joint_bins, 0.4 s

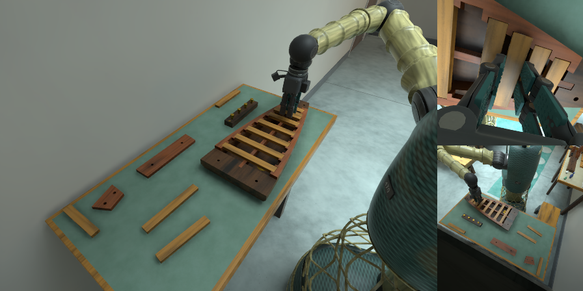R joints 151 78 36 140 -79 -86 76, 459 -351 79, 1 -1 -100, -35 -94 0, 23. Torso joints 474. Base. Camera 492 467 587, 22 -71 -67, -96 -29 0

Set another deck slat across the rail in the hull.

126 128 126 128 125 130 128 0 128 128 128 128
